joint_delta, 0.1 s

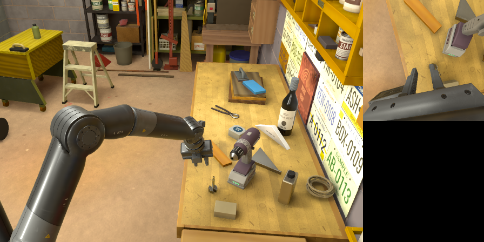R joints -59 31 -12 90 18 38 126, 476 553 131, 18 36 -92, 98 0 19, 32. Camera 482 -394 939, -7 83 -55, 100 9 0

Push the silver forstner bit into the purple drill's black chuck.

R470479482565517393558500
